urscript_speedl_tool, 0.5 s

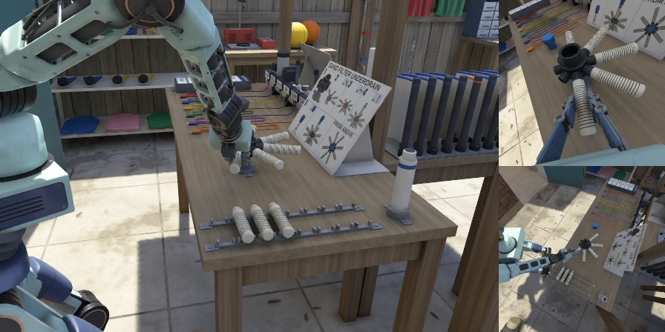R -25 451 1026, 10 71 69, 99 1 -15, 26. Base. Camera 534, 1 42 91, 100 -2 0

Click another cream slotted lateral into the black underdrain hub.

speedl(in_tool([0.006, -0.001, -0.005, 0.00, -0.01, 0.01]), a=5)
rq_move(179)
set_base([-0.001, 0.000, -0.002])
